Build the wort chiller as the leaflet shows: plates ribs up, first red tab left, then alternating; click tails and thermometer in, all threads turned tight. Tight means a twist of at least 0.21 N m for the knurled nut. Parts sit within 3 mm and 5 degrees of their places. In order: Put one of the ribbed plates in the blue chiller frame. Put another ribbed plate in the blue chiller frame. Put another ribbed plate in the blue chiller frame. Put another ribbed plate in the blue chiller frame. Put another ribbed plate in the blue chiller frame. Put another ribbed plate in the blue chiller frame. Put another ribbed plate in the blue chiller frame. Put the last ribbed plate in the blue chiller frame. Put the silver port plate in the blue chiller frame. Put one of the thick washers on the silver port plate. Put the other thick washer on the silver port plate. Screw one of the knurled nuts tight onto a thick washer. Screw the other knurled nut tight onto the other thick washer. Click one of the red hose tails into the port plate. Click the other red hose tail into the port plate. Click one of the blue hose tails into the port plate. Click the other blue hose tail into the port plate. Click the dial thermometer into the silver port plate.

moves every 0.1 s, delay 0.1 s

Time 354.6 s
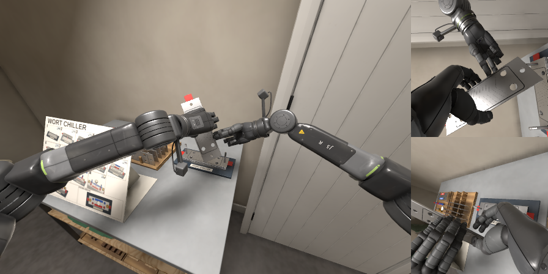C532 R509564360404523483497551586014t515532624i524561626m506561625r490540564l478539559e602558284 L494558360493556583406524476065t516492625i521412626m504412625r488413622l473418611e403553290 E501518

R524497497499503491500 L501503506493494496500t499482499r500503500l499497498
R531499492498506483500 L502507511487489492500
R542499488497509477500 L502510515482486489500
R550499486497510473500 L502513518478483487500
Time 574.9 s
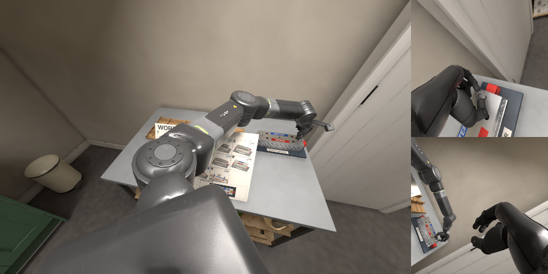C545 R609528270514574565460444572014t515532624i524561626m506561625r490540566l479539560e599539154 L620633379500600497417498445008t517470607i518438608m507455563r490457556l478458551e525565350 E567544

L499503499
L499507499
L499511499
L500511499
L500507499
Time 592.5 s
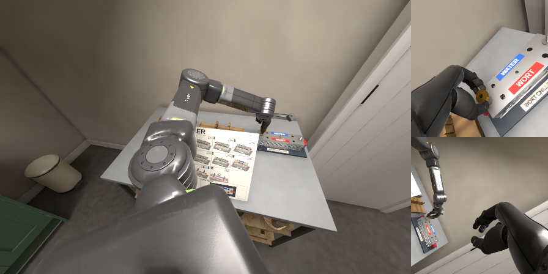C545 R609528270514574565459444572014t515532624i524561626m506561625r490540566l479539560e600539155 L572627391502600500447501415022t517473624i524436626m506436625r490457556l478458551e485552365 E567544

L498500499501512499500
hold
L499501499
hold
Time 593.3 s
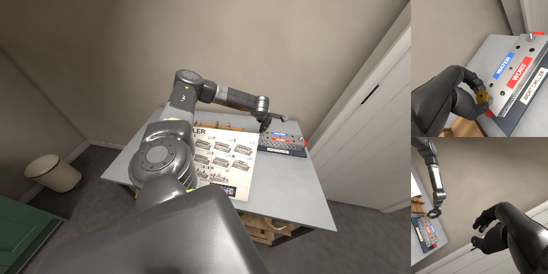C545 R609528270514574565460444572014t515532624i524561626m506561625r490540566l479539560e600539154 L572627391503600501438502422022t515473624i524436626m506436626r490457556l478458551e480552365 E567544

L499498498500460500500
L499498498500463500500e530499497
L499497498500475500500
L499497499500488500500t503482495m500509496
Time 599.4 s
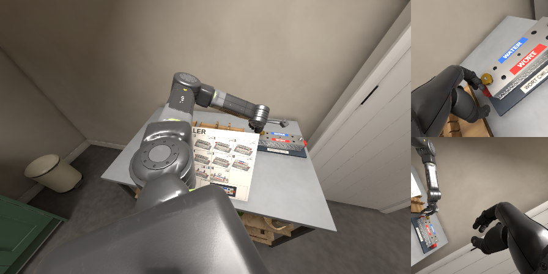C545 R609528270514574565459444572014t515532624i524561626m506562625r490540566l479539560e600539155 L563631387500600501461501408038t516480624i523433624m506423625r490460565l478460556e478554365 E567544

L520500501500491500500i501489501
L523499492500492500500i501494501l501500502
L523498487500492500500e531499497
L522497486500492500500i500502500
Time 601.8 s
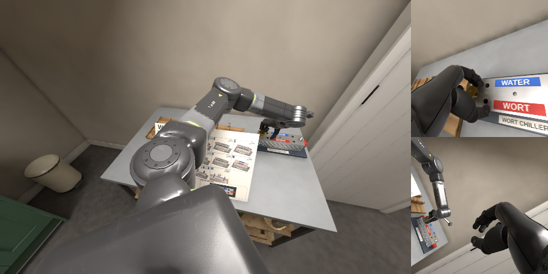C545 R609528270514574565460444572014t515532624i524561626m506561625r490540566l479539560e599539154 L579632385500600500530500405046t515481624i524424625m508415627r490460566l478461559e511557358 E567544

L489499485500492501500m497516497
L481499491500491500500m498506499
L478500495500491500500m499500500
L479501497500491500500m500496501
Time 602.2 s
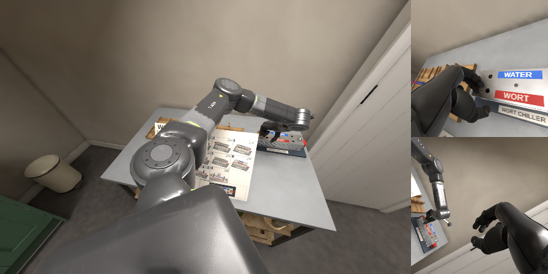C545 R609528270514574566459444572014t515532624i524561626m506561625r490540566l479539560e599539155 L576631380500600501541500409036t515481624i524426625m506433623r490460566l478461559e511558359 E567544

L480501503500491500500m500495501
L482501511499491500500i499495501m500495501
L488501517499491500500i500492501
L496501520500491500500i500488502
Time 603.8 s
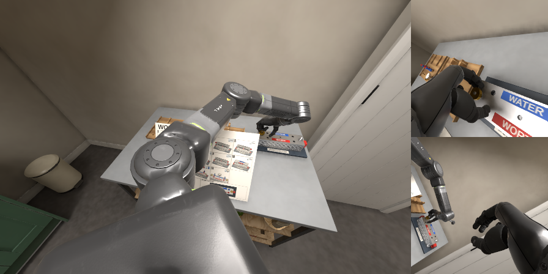C545 R609528270514574565459444572014t515532624i524561626m506561625r490540566l479539560e600539154 L578632389500600500561500421042t515481624i523428625m507418626r490460566l478461559e518560354 E567544

L511499480i500497500m499513497
L498498479m498513497
L487498483
L479499487m499502500
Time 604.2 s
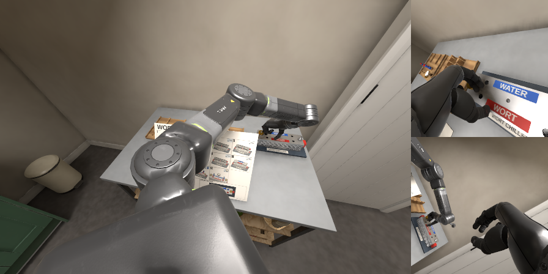C545 R609528270514574565460444572014t515532624i524561626m506561625r490540566l479539560e599539154 L580632383500600500561500420037t515481624i523426625m507431623r490460566l478461559e521560353 E567544

L477500489m499498501e482495511
L477501495m499496502
L478501504i500495501m500495501
L481500512i500493501m500495501
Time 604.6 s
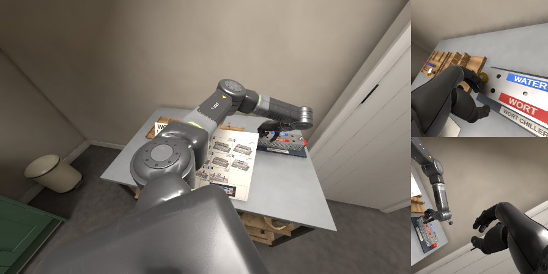C545 R609528270514574565460444572014t515532624i524561626m506561625r490540566l479539560e599539155 L573631380501600501560500420035t515481624i523432624m506430624r490460566l478461559e514558357 E567544

L488500517i501490502
L499500519i502488502
L511501517i502489501
L520499513
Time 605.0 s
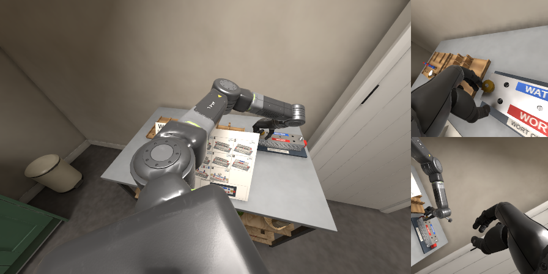C545 R609527270514574565459444572014t515532624i524561626m506562625r490540566l479539560e600539155 L570631385500600500561500421041t515480624i523423626m506426625r490460566l478461559e511558359 E567544

L522499510i501499500
L522498504i501502500
L522498496i500505500m501506499
L519498487i499505500m501509499
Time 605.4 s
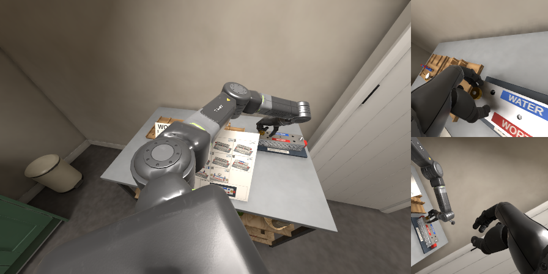C545 R609528270514574565459444572014t515532624i524561626m506561625r490540566l479539560e600539154 L578632389500600500561500421047t515481624i525421626m506417626r490460566l478461559e518560354 E567544

L512499481i499504500m500513498
L502499477m498516497
L491498474m498514497e493495505
L483498478m499505499
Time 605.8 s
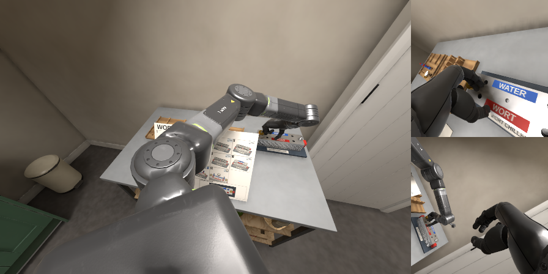C545 R609528270514574565460444572014t515532624i524561626m506561625r490540566l479539560e599539154 L581632383500600500560500420038t515481624i524425626m507429624r490460566l478461559e521561352 E567544

L476499483m499499501
L472500493m499495501
L469499506m500494501
L474499517
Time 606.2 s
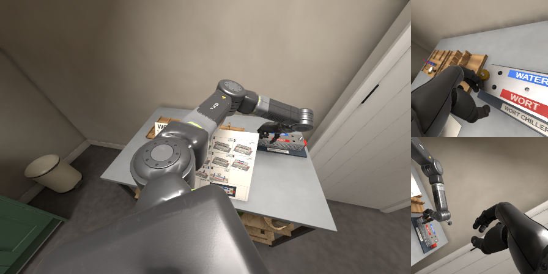C545 R609527270514574565459444572014t515532624i524561626m506562625r490540566l479539560e599539154 L572632378500600501561500421038t515481624i524426626m506429625r490460566l478461559e514559357 E567544

L484499524
L498499525
L511499524
L514499516
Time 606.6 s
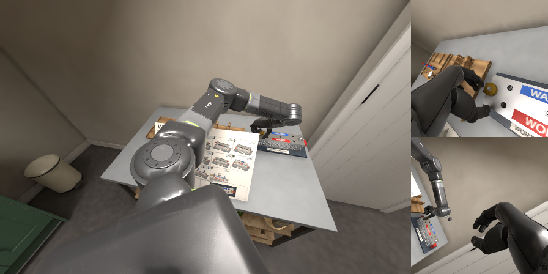C545 R609527270514574565459444572014t515532624i524561626m506561625r490540566l479539560e600539154 L567632387500600500561500421040t515480624i524426626m506426625r490460566l478461559e508559360 E567544

L509499507
hold
hold
hold
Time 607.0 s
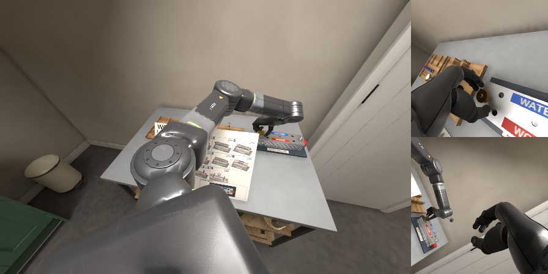C545 R609528270514574565460444572014t515532624i524561626m506561625r490540566l479539560e599539154 L570632390500600500561500421040t515480624i524426626m506426625r490460566l478461559e511559358 E567544

hold
hold
Lt500495500i500506499m500504500
Li500506499
Li500505500m500504500
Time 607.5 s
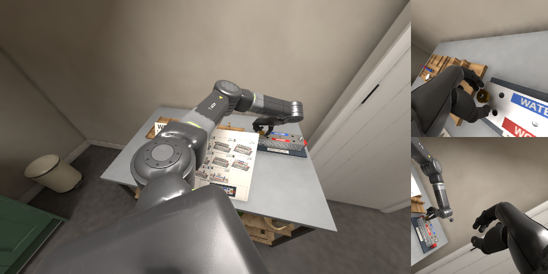C545 R609527270514574565460444572014t515532624i524561626m506562625r490540566l479539560e599539154 L570632390500600500561500421038t515480624i524427625m506427625r490460566l478461559e511559358 E567544

Lt499497500i500503500m500504500
Lt499497500i500504500m500504500
Lt500497500i500504500m500504500
Lt500501500i500504500m500504500
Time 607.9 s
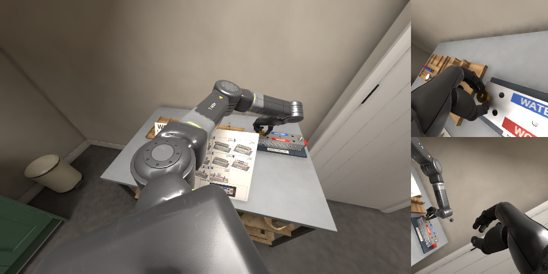C545 R609527270514574565460444572014t515532624i524561626m506561625r490540566l479539560e599539154 L571632390500600500561500421027t515475624i524433625m506432625r490460566l478461559e511559358 E567544

Li500499500m500504500
Lm500505500
Li500501500m500499500
Lt501488498i499507499m500504498r500500498l501500499
Lt502481495i499510497m500508496r500500497l501500497
L500499499500509500500t502480494i498510497m499509496e496495502
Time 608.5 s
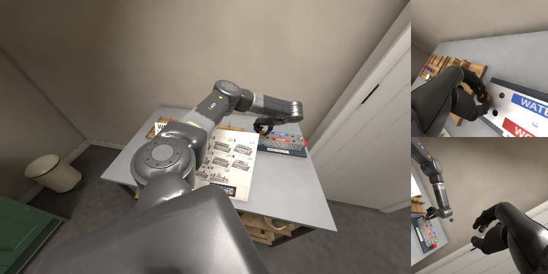C545 R609527270514574565460444572014t515532624i524561626m506561625r490540566l479539560e599539154 L570632390500600500561500421024t515475624i524435625m506436625r490460566l478461559e511559358 E567544

L501499500500524500500t502478493i498512496m499510496r500500497l501500497
L501498500500536500500t503475492i498514496m499511496r500500497
L500498500500540500500t504473491i498515495m500512495l500500498
L500498500500541500500t504471489i498516494m500513494r500500497l500500498
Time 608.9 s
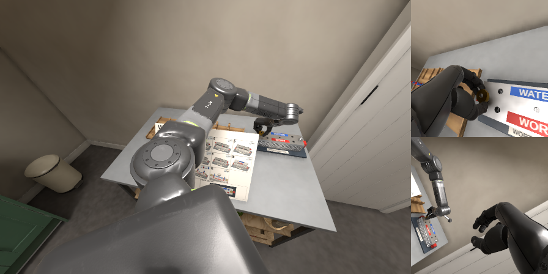C545 R609528270514574565460444572014t515532624i524561626m506561625r490540566l479539560e599539154 L571633391500600500537500407021t514472624i524435625m505438624r490460562l479460556e506558361 E567544

L501499500500540499500t504468488i497519494m500515494l500500498e466493509
L501499500500541499500t504468487r500499497l500499498
L501499499500541499500t505465485i497520493m500515493l500499498
L501499499500541500500t506462483i498521492m500517492r500499498
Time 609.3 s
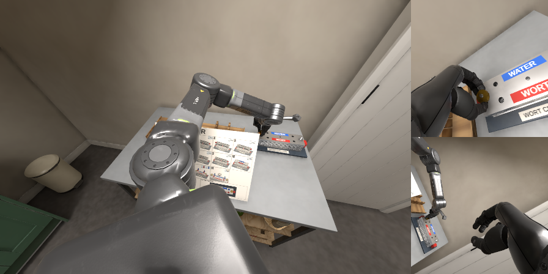C545 R609528270514574565459444572014t515532624i524561626m506561625r490540566l479539560e600539155 L571632391500600500481500402020t514473624i523436625m506439625r490460559l479460553e492555364 E567544

L501499498500541500500r500499498l500499499
L501499498500540500500l500499499e479496501
L501499497500539500500r500499499
L501499497499537500500
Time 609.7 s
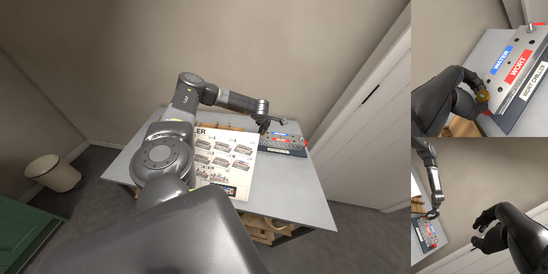C545 R609527270514574565459444572014t515532624i524561626m506561625r490540566l479539560e600539154 L571632391499600500431500427019t514472624i526436625m507439625r490458557l478459551e481554365 E567544

L501499497499533499500
L500499497499530499500
L500499496500529500500
L501499496500529500500
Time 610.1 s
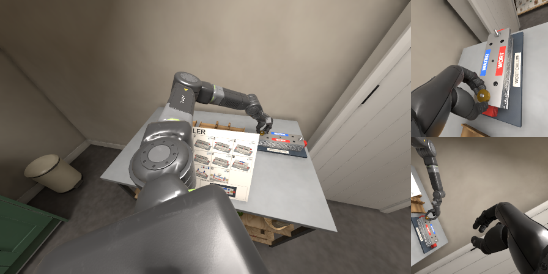C545 R609528270514574565460444572014t515532624i524561626m506562625r490540566l479539560e600539154 L571632391500600500406500466020t515472624i526436625m507439625r490458556l478458551e478554365 E567544

L501499496500530500500e506517499
L500499496499533500500e511520498
L500499495499537501500
L499499495499541501500
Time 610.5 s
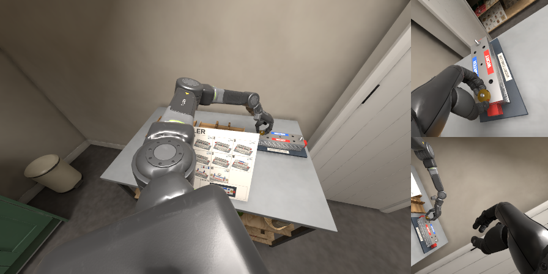C545 R609528270514574565460444572014t515532624i524561626m506562625r490540566l479539560e600539154 L572632391500600501400500507019t517472624i525436626m507440625r490458556l478458551e480559364 E567544

L499499495499542501500i495522491m498515493r499499499
L499499495499535500500
L498499494499524500500
L497499495499516501500t498462483m500511494
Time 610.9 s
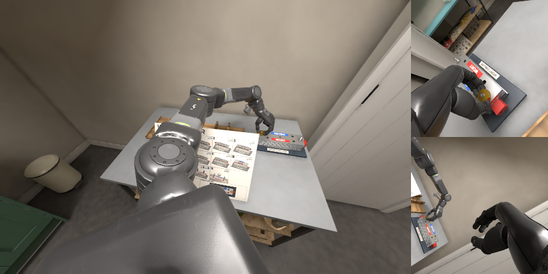C545 R609528270514574565460444572014t515532624i524561626m506562625r490540566l479539560e599539154 L572632391501600501417500556019t520472624i523435626m505442624r490457556l478458551e493565362 E567544

L497499495499513502500
L497499495499512502500
L499498498500497500500t496463483i498524491
hold
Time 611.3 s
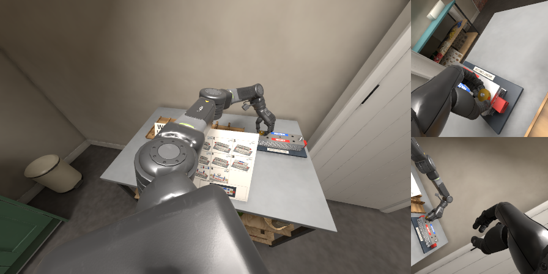C545 R609528270514574565460444572014t515532624i524561626m506561625r490540566l479539560e599539154 L572632391501600501429500570019t521472624i523434626m505442624r489457556l478458551e501566360 E567544

Lt495463483m500510495
hold
hold
L499498498500511500500t496464484
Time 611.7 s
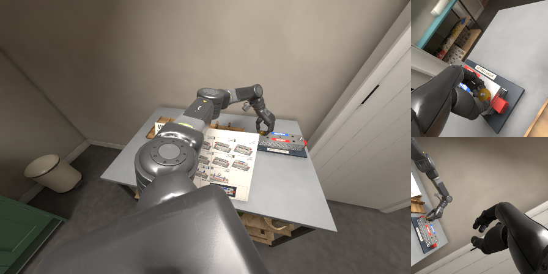C545 R609528270514574565459444572014t515532624i524561626m506562625r490540566l479539560e599539154 L572632391502600501424500565018t519472624i524434626m505442624r489457556l478458551e498566361 E567544

L499498498501522500500
L499498497500523501500
L497499497500513502500t504465484i495528489m500510496
L494499498t513479490i496523491m500510495
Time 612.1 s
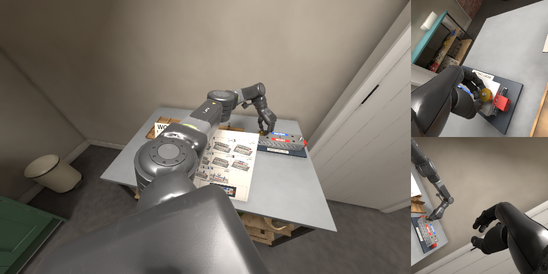C545 R609528270514574565460444572014t515532624i524561626m506562625r490540566l479539560e599539154 L573632391503600501439501579000t506455618i524437625m505449621r489457556l478458551e510568357 E567544

Lt511484493i497519493m500515493
Li497518493m499517492
L498499500500500500500t509483491i495519492m496518491 B500500500
L497499499t509483491i494520492m496520490
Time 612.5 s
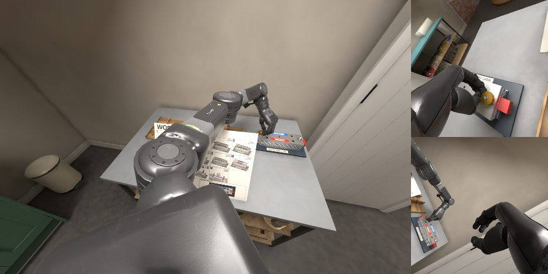C545 R609528270514574565460444572014t515532624i524561626m506562625r490540566l479539560e598539154 L574632390503600501442501582000t510448617i525443625m509443625r489457556l478458551e512568356 E567544

Li498519492
Lt509482490m498520489
Lt510481490i503517492m499520489
hold
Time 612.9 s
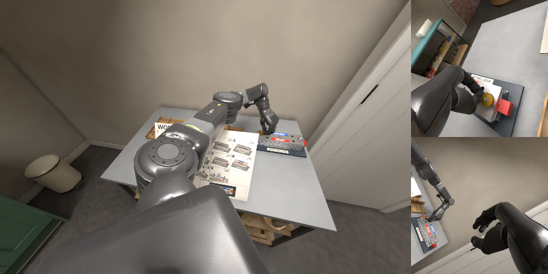C545 R609528270514574565459444572014t515532624i524561626m506561625r490540566l479539560e599539155 L574632390503600501443501582000t509449618i517447624m505444625r489457556l478458551e512568356 E567544

L499499499500500500500
Lt509481488i499517492
hold
Lm498520489
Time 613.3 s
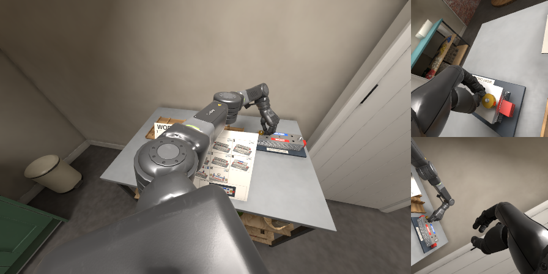C545 R609528270514574565460444572014t515532624i524561626m506562625r490540566l479539560e599539154 L575632389503600501444501583000t510449618i521451623m506444626r489457556l478458551e512568356 E567544

Lt509482488
Lt508489492i499509495m498515492r500500501l500500501
Lt505509501i502494501m496501498r500501504l501502503
Lt504528505i503484502m498486500r501502508l501503505
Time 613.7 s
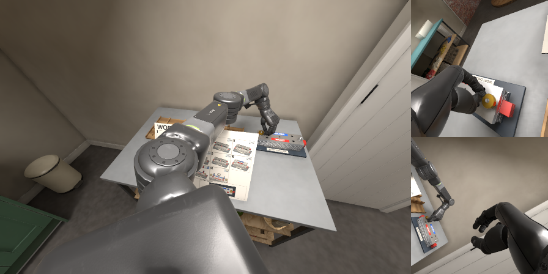C545 R609528270514574565460444572014t515532624i524561626m506562625r490540566l479539560e599539154 L575632389503600501444501583000t511449617i521451623m509444626r489457556l478458551e512568356 E567544

Lt504531505i503479502m500481501r500501505l501501504
Lt504532507i502482502l500500503
Lt504532506i500491500m500493500r500500502l500500502
Lt504533506m500499499
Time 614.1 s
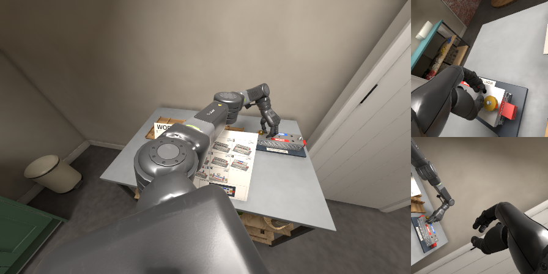C545 R609528270514574565460444572014t515532624i524561626m506561625r490540566l479539560e599539155 L576632388504600500444502583016t513460618i525430626m506427627r490459562l478460556e512568356 E567544

Lt505535506r500500502l500500502
Lt506534505r500500502
Lt507534505m500501500l501500502
Lt508532503r500501501
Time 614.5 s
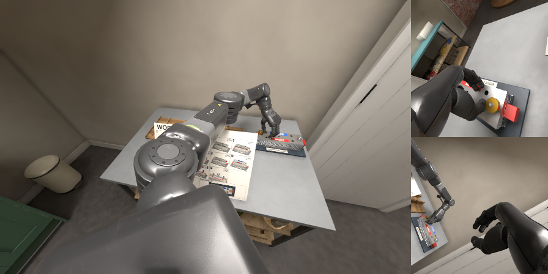C545 R609528270514574566460444572014t515532624i524561626m506561625r490540566l479539560e598539155 L576631388505600500444502583025t513467621i524427625m506426626r490459565l478461558e512568356 E567544

Lt511525502
Lt502500501
Lt496485500
Lt494483500
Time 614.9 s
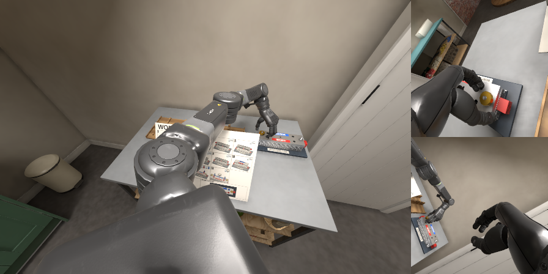C545 R609528270514574565459444572014t515532624i524561626m506562625r490540566l479539560e600539154 L574632389503600501443501582055t521497625i524427625m506427626r490460566l479461560e513568356 E567544

Lt496488499
hold
L498495500500499500500t499496499i500498500m500498499
L494488503500496501500
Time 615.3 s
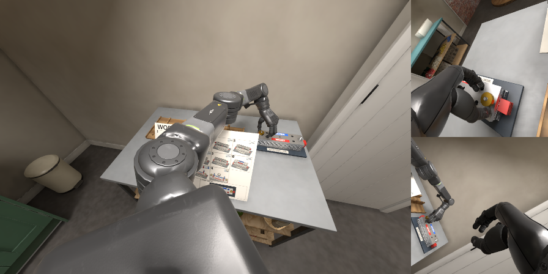C545 R609528270514574565460444572014t515532624i524561626m506561625r490540566l479539560e599539154 L574632390503600501443501582041t515483625i524427625m506427626r490460566l479461560e513568356 E567544

L490483506501490502500t500497500m500499500
L490485505501479502500
L491490503500468501500t500500501
L492495501499461500500t500501500
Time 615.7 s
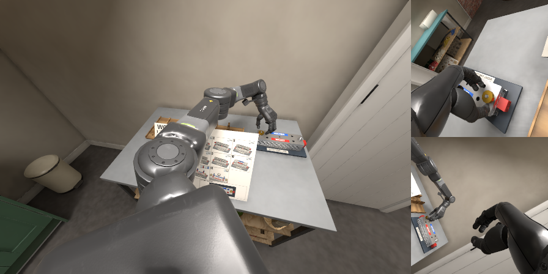C545 R609528270514574565460444572014t515532624i524561626m506561625r490540566l479539560e599539154 L571627392500600502432499573039t515480624i524425625m506426625r490460566l479461560e502565361 E567544

L493498501499459500500e451489509
L495500500500465500500
L497499500500475500500
L498499499500486500500
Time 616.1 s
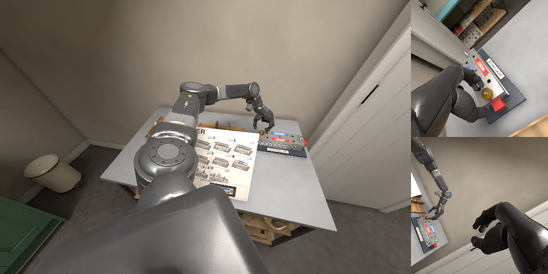C545 R609528270514574565459444572014t515532624i524561626m506562625r490540566l479539560e600539154 L569627393499600501404499529040t515481624i524425625m506426625r490460566l479461560e483561364 E567544

hold
hold
hold
hold
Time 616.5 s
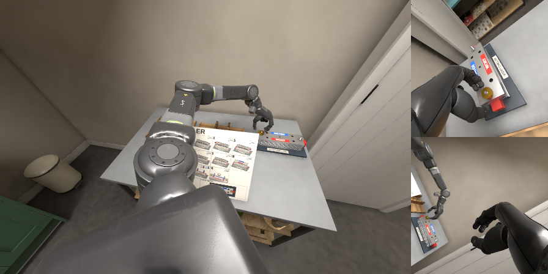C545 R609528270514574565460444572014t515532624i524561626m506561625r490540566l479539560e600539154 L569627393499600501401499517040t515481624i524425625m506426625r490460566l479461560e479560365 E567544

hold
hold
L498498499
hold
hold
